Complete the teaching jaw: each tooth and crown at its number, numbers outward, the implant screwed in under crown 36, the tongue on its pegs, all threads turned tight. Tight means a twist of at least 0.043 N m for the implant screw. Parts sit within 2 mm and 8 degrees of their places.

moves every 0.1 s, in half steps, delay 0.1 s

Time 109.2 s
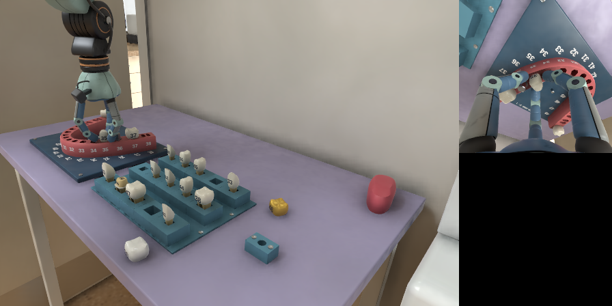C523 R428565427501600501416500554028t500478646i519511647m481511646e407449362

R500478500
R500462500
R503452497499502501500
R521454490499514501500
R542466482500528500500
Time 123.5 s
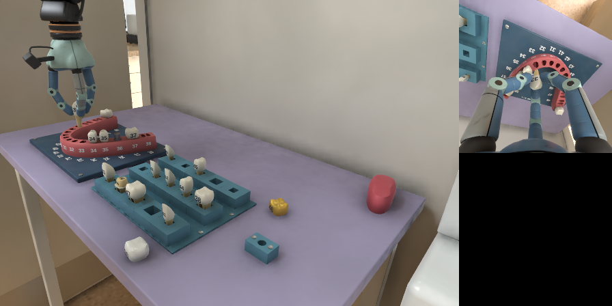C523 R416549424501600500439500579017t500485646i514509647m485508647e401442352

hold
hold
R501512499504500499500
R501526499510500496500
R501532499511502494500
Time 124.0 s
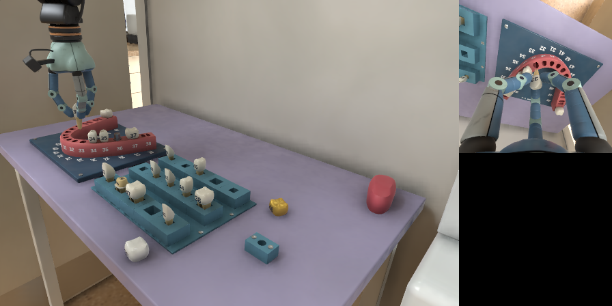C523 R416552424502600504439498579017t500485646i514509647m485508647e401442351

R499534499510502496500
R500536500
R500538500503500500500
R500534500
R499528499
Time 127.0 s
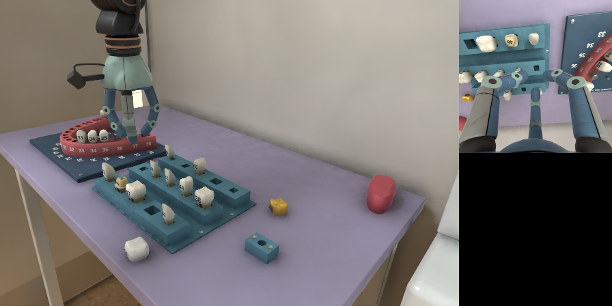C523 R458552395502600503485497599030t500477646i519511647m480512646e410440341

R573510451496524501500
R566520458497524500500
R546536469497522500500
R529550481497516500500
R514554491499510499500
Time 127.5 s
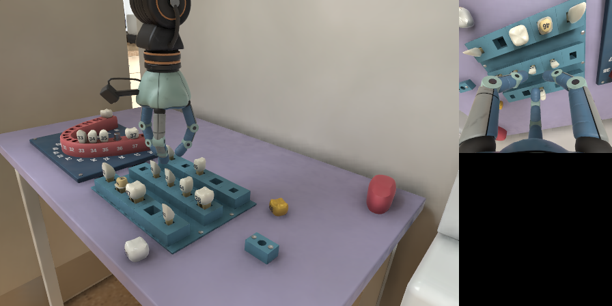C523 R473560385500600501506499600030t500477646i520511647m480512646e419445344

R504548496
R499536499
R500524500
R501512501
hold
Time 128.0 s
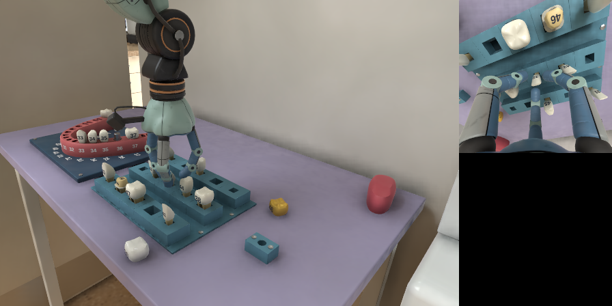C523 R474569385501600500507500600030t500477646i520511647m480512646e423448346

hold
hold
Rt500504501i497498500m503498500
hold
hold
Rt500506500i497498501m503498501
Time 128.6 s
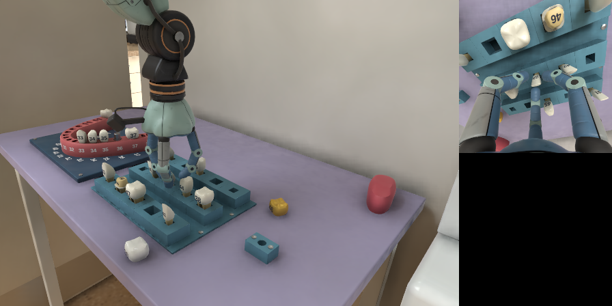C523 R474569385501600500507500600024t500480647i517510647m482510646e423448346

Rt500506499i497498500m503498500
Ri496498500m503498500
Ri496498499m504498500
Ri495498499
Rt500502500i495497499
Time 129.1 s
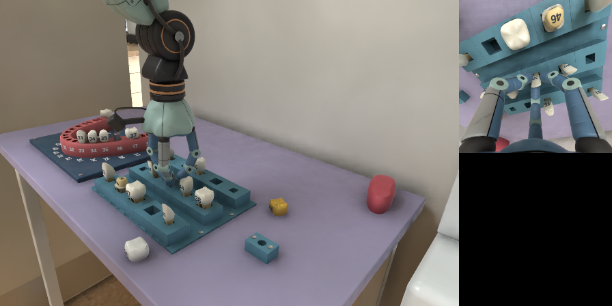C523 R474569385501600500507500600015t500486647i514508647m486508647e423448346

Ri495496498
Rt500503499i494495497m503498499
Rt500504499m505498498
R500498500t500504498i495495497m506497498
R500486500
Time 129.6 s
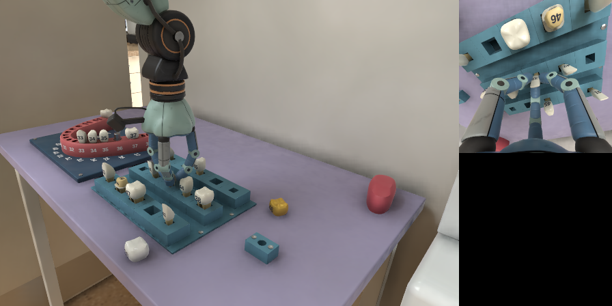C523 R474568385501600500507500600013t500486647i513507647m487507647e423447346

R500470500
R499452499500496500500
R496438501500494500500
R480436512499492501500
R462438525499488501500
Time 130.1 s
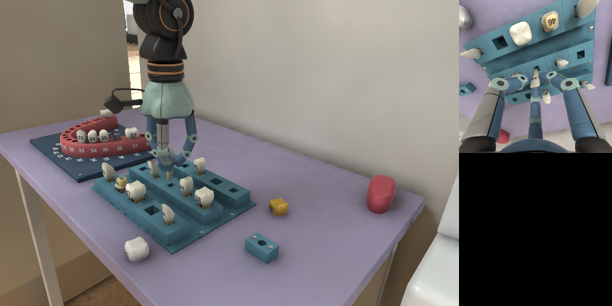C523 R473557385501600500504500600013t500486647i513507647m488507647e416443342

R440458539500486500500
R423478551500486500500
R415494557500486500500
R413500558500486503500
R412502557500486503500
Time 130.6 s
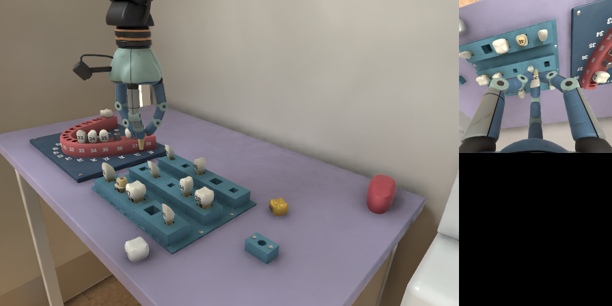C523 R454549397502600500491500600013t500486647i513507647m488507647e407440341

R409502557501486501500
R409502560501486501500
R411502558501486501500
R412502557501486501500
R418502554500486503500
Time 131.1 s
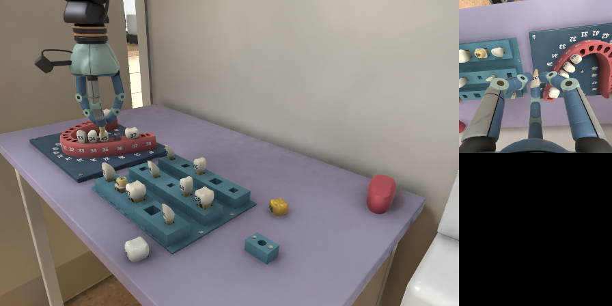C523 R430550413502600500478500598013t500486647i513507647m488507647e403440346

R426502548500486503500
R437500542501486501500
R451500533501486501500
R465500525501488501500
R480500512501492501500
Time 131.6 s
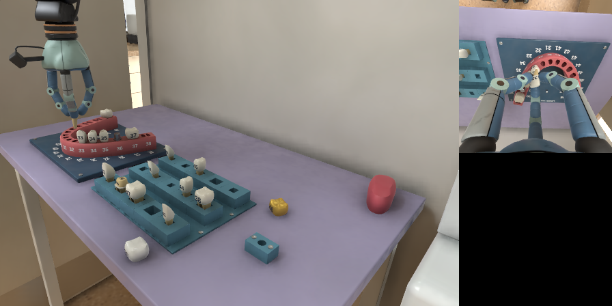C523 R413550424501600500466500594013t500486647i513507647m488507647e400442352

R494500503
hold
hold
R499512501503498494500
R496524501505498489500
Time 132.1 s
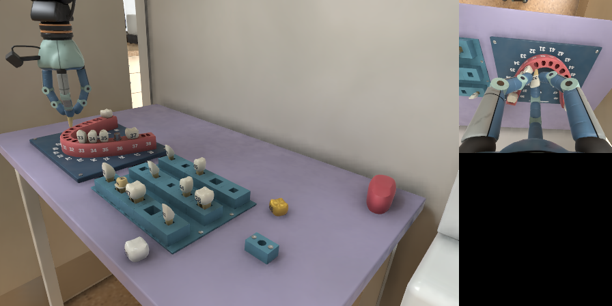C523 R411550425501600501463499593013t500486647i513507647m488507647e400442352

R494532500508496489500
R497534500507496490500
R500536500504498493500
R500536500
R500532500
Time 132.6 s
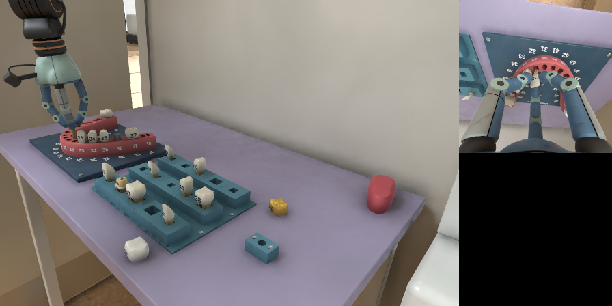C523 R411559425509599506461498592013t500486647i513507647m488507647e399443355

R500528500
R499522499
R499516499
R499508501
hold
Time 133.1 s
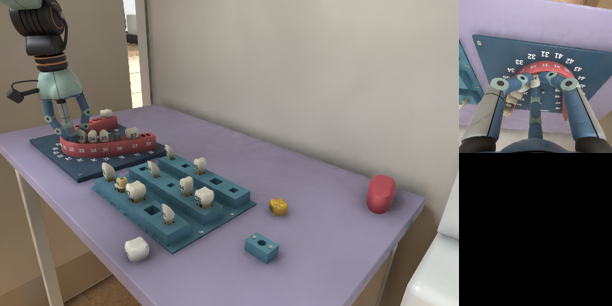C523 R411565425509599506461498592013t500486647i513507647m488507647e400445358

hold
R496500501t500501499i499501499m500500499
Rt500501500i499500500m500500499
R496490501t500499500i501501500m499501500
R496478501t500498500i503501500m498502500
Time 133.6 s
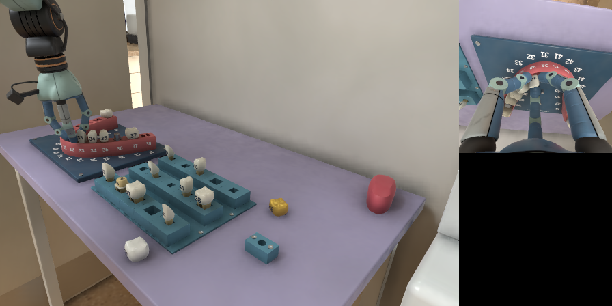C523 R410565425510599506461498592015t500484648i513507647m487507647e399445358

R499464501t500496499i505502500m496503500
R504458499500502500500t500494499i506503500m494504500
R524456495499508501500t500496500i504503500m496503500
R547462492499514504500t500499500
R566476489499516504500
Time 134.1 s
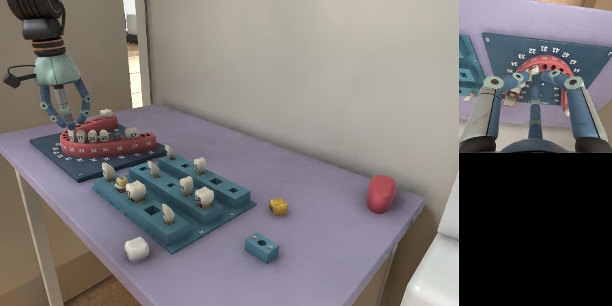C523 R413555425509599506465498594027t500478647i518510647m482510647e400442352

R580490486497518503500
R590496484499518504500
R597500483499518504500i499500500
R603500482499520501500
R601500481499520501500
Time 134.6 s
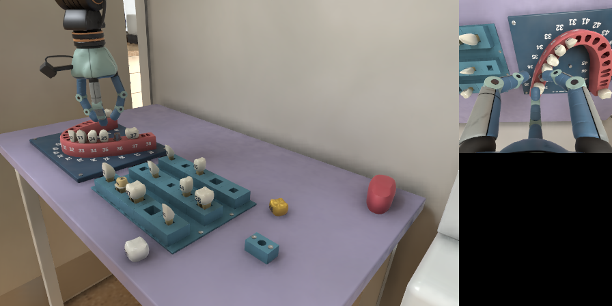C523 R437552421505600503481498598027t500479647i519510647m481511647e407444352

R601500481497520503500
R599502481497518503500
R590510484500518503500
R576518487500518503500
R556536490499516501500
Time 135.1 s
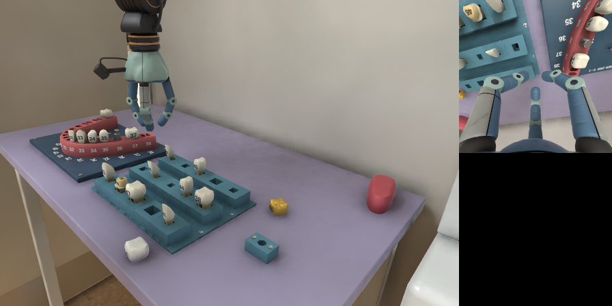C523 R463554416502600501499499600026t500479647i518510647m481511647e418450355

R537550494499514501500
R517554497
R506548500
R500536500
R497524500
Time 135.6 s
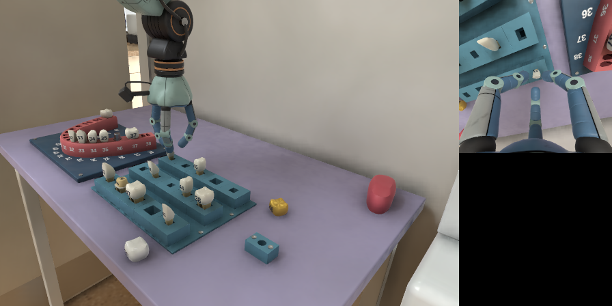C523 R470566415500600500507500600026t500479647i518510647m481511647e424456360

R499512501
R500504500
hold
hold
R497500500500504500500
R494500500500506500500
